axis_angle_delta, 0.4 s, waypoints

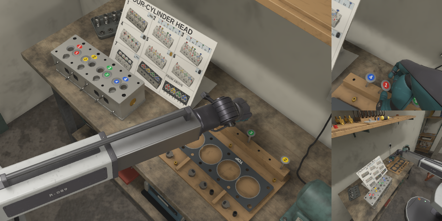R 858 37 110, -3 21 -98, 99 17 0, 20, tips 17 21 105, 17 75 105, 7 36 86, -9 32 78, -18 32 70. Base. Camera 266 -555 1274, 29 51 -81, 87 -50 0

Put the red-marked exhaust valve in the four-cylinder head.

position: 0.1 0.1 -0.7; rotation: -0.38 -0.60 0.70 0.4; gripper: 1.8; thumb: 0.0 0.1 -0.1; index: 0.0 -0.3 -0.1; middle: -0.1 0.0 0.0; ring: 0.0 0.0 -0.1; little: 0.0 0.0 0.1
base: 0.0 0.0 0.0
